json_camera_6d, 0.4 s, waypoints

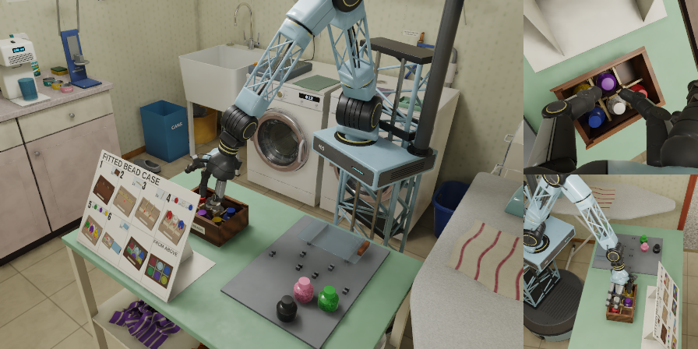R -175 72 1313, -40 80 45, -41 -60 69, 30, tips 0 -28 176, 30 124 157, 0 26 178, -30 123 159. Camera 1670, 1 -86 -51
{"arm": {"position": [-0.175, 0.072, 1.313], "rotation": [-0.817, -0.093, -0.569, -0.412, -0.597, 0.689], "gripper": 0.030, "thumb": [0.000, -0.028, 0.176], "index": [0.030, 0.124, 0.157], "middle": [0.000, 0.026, 0.178], "ring": [-0.030, 0.123, 0.159]}}

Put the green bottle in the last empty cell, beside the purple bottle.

{"arm": {"position": [-0.071, 0.120, 1.234], "rotation": [-0.811, -0.116, -0.573, -0.403, -0.599, 0.692], "gripper": 0.038, "thumb": [0.000, -0.031, 0.176], "index": [0.030, 0.124, 0.157], "middle": [0.000, 0.029, 0.178], "ring": [-0.030, 0.125, 0.156]}}
